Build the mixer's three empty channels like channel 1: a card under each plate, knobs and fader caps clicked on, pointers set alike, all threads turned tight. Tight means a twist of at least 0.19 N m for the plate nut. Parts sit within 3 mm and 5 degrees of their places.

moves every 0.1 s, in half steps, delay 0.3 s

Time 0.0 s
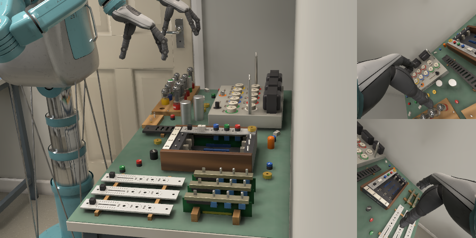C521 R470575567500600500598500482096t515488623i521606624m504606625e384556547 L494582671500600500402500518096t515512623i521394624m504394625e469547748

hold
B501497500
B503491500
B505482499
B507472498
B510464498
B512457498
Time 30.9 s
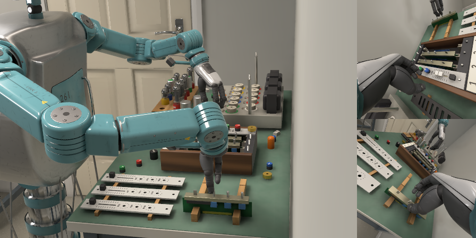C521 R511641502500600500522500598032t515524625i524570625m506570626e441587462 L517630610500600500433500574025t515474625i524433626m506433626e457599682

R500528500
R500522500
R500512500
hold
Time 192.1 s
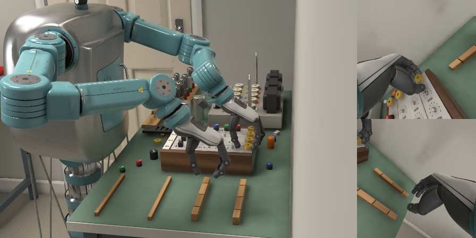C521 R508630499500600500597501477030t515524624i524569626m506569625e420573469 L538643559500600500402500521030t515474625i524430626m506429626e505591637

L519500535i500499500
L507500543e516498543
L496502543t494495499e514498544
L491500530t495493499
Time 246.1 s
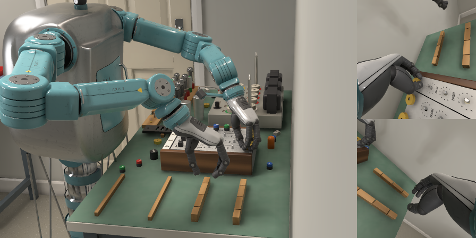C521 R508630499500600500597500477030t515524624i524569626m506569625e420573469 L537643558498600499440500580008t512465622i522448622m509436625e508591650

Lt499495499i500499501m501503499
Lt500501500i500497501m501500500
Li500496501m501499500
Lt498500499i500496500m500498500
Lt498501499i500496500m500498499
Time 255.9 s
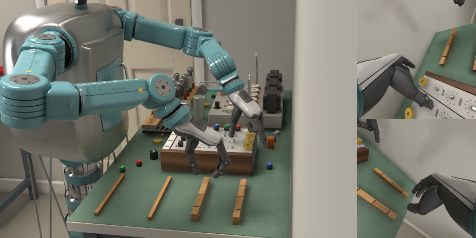C521 R508630499500600500597500477030t515524624i524569626m506569625e420572469 L540638559500600499429500570072t516512623i516394623m506457575e509587649

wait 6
L506498515501488502500t499490502i499511502
L516498532499474503500t499484502i499517502
L526496552495460504500t500484501i500517501
L531496565493448505500t500488500i500512500
L535496574491440504500t500490500i500512500
L535496579491438504500t500487500i500513500e501502543
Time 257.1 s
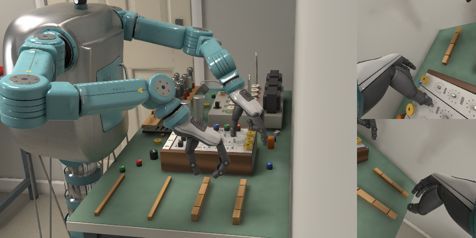C521 R508630499500600500597500477030t515524624i524569626m506569625e420572469 L541638563499600499423500564059t515504624i515404625m506457575e510587651

L536494580490436502500t500487500i500512500
L538494580492436501500t500490500i500511500
L536498580492436501500t500491500i500505500
L536500580491436499500t500496500
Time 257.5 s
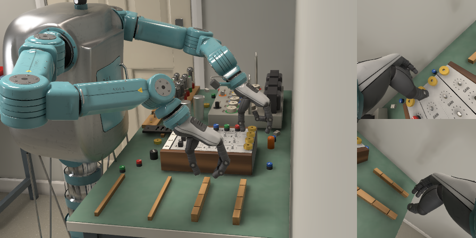C521 R508630499500600500597500477030t515524624i524569626m506569625e420572469 L549637578497600492404500527035t515489625i515421625m506457575e510588660

L535508579492436497500t501494499i501508499m500499499e496508521
L533520575492436497500t500499500i500502500m500499500e495510515
L530538566492438497500t500495499i500505499
L523552551493442494500t501484496i502514496m500500498
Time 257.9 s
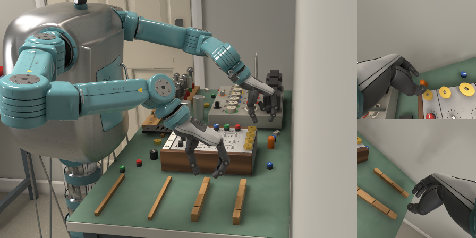C521 R508630499500600500597500477030t515524624i524569626m506569625e420572469 L557636595503599485402499479019t515477625i515430625m506457574e509590667

L513556531495448493500t500497500i500503500m501500500
L505554517496456495500t500504501i499495501m500500501
L500544506498472496500
L501534502499484498500
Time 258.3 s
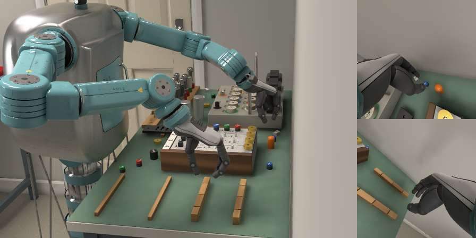C521 R508630499500600500597500477030t515524624i524569626m506569625e420572469 L564644609513597482421499438009t515471623i516437624m506456574e507595669

L500518500499492498500
L499506498
hold
hold
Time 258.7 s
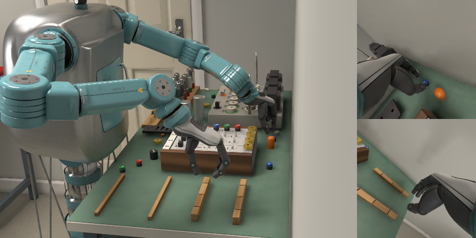C521 R508630499500600500597500477030t515524624i524569626m506569625e420572469 L565653611520597484438500421014t515474624i515433625m506456574e505600663

L507510495
L513518490
L510520492
L505516496502500499500
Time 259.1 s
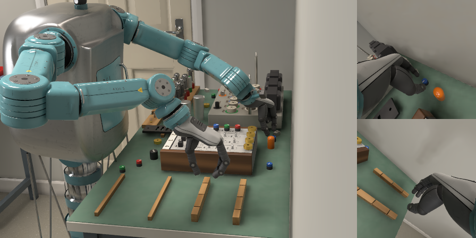C521 R508630499500600500597500477030t515524624i524569626m506569625e420572469 L565654611520597484439500421015t515474624i515433625m506456575e505601663

L501510502
L500504500
hold
hold
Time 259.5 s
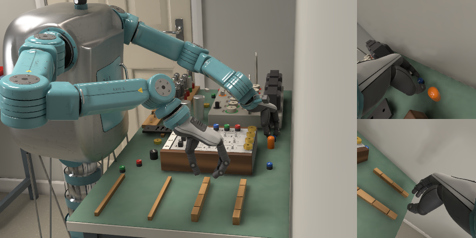C521 R508630499500600500597500477030t515524624i524569626m506569625e420572469 L566658609520597485439500421015t515474624i515433625m506456575e505602659

Lt500497500i500502500
Lt500495500i500504500
Lt500495500
Lt500495500i500504500
Lt500496500i500504500
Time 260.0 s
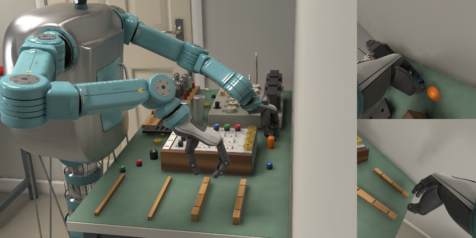C521 R508630499500600500597500477030t515524624i524569626m506569625e420572469 L566658609521597485439501421013t515473624i515434625m506456575e505602659

Lt499496500i500504500
Lt499496500i500505500
Lt500497499i500503499m500500499
Lt501493497i501507497m500500497
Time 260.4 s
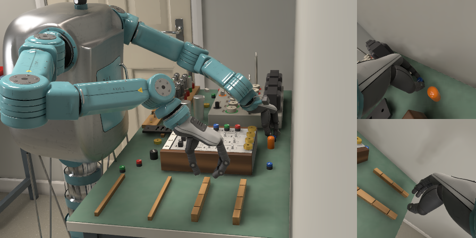C521 R508630499500600500597500477030t515524624i524569626m506569625e420572469 L566658609521597485439501421006t516468624i515438625m506456574e505602659

Lt502489496i502511496
Li502510497m500500497
Lt501489497m500500497
Lm500500497
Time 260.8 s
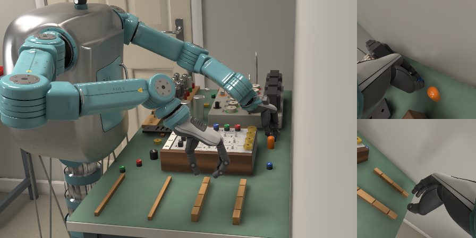C521 R508630499500600500597500477030t515524624i524569626m506569625e420572469 L566658609521597485439501421004t515467624i516440625m506456573e505602659

Lm500500497
hold
L500498500500502500500m500500497
L500484500500508500500e507486512
L501470502500516500500m500500497
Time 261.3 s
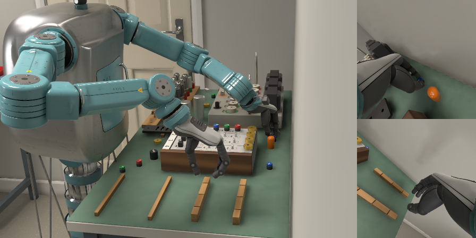C521 R508630499500600500597500477030t515524624i524569626m506569625e420572469 L566658609521597485439501421003t516466624i516439625m506456568e505602659

L501458502500532500500
L497454499498550501500m500500497
L492450497498560501500
L487448495501564502500
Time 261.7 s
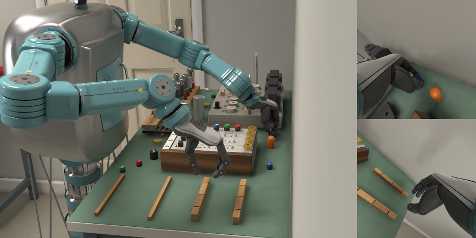C521 R508630499500600500597500477030t515524624i524569626m506569625e420572469 L566654609519597483432501427003t516466624i516439625m506456565e506600662

L482450492501566502500e499464565
L476454488498566501500e497464560
L470460486498566501500e494470552
L464464482500566500500e492474544
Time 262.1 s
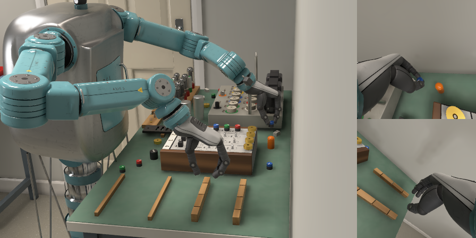C521 R508630499500600500597500477030t515524624i524569626m506569625e420572469 L564643608509597477407500463003t516466624i516439625m506456563e506595676

L461470479500566500500
L458478478498566501500
L456484477499566503500
L453488476501566502500
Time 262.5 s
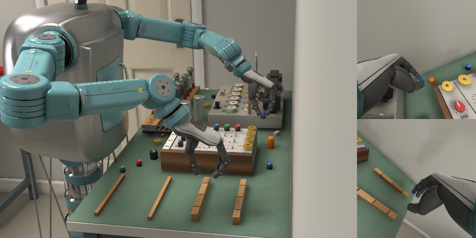C521 R508630499500600500597500477030t515524624i524569626m506569625e420572469 L557635605497597475401500511003t516466624i516439625m506456563e505588687

L453490476500566500500
L453492476500566500500
L453494476500566500500
L452494474498568501500
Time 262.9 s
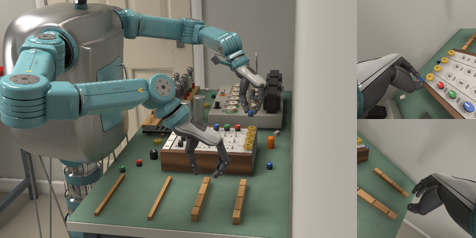C521 R508630499500600500597500477030t515524624i524569626m506569625e420572469 L546632600485597479418499557003t516466624i516439625m506456563e504585691

L452496472499568503500
L450498473501566502500e514502460
L450498473500566500500e514502455
L451500475500566500500
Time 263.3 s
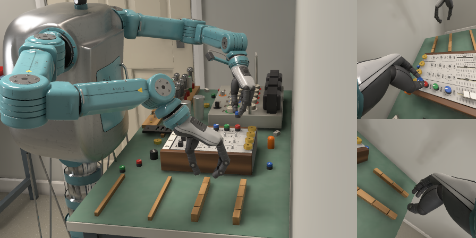C521 R508630499500600500597500477030t515524624i524569626m506569625e420572469 L536630595477597488454500589003t516466624i516439625m506456563e506584689

L451508475500566500500
L455514475500562500500
L464520480500554500500
L475522487500546500500
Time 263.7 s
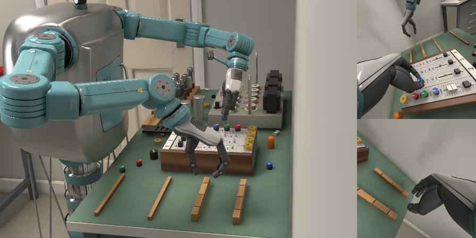C521 R508630499500600500597500477030t515524624i524569626m506569625e420572469 L525630590473596501501500600003t516466624i516439625m506456563e508586679

L487524495500532500500
L495522498500520500500
L498514501500510500500
hold
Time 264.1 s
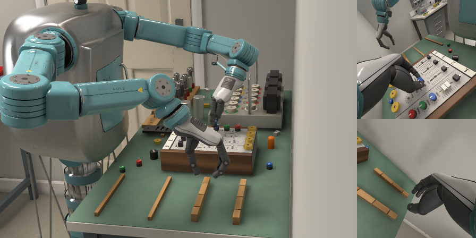C521 R508630499500600500597500477030t515524624i524569626m506569625e420572469 L518634587475596510538500592003t516466624i516439625m506456563e510589667

hold
hold
L501504497500504500500t502486496i502514495m500499500
L503510497500506500500t502485495i502515494
L501510497t502484495i502516494
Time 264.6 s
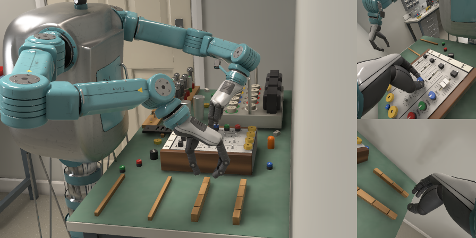C521 R508630499500600500597500477030t515524624i524569626m506569625e420572469 L518637587476596511544500590003t516466624i516439625m506456563e509590664

L500510500
L500510500
L500510500
L500510500
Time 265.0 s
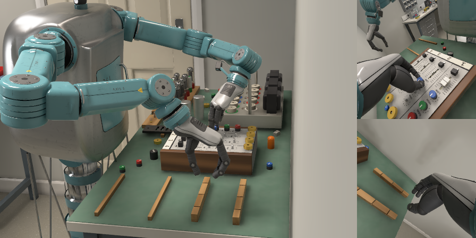C521 R508630499500600500597500477030t515524624i524569626m506569625e420572469 L518638586476596512547500589003t516466624i516440625m506455563e509590662

L500510500
L500506500
hold
hold
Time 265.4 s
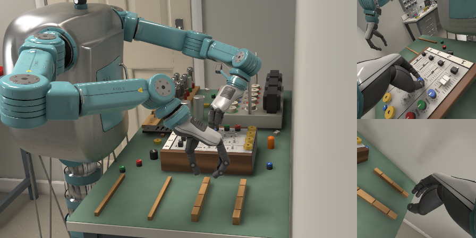C521 R508630499500600500597500477030t515524624i524569626m506569625e420572469 L518641587476596512547500589003t517466624i516440625m506455563e509592662

L500502500500512500500t501482494i503517494
L500504500500522500500i503518493
L499512498500516500500e502494480
L500520500
L501528502
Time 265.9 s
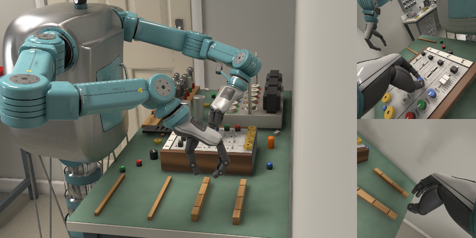C521 R508630499500600500597500477030t515524624i524569626m506569625e420572469 L518641587477596513549500587003t517466624i516440625m506455563e509592661

L499536503502500499500
L499530503t499482493
hold
L498512501
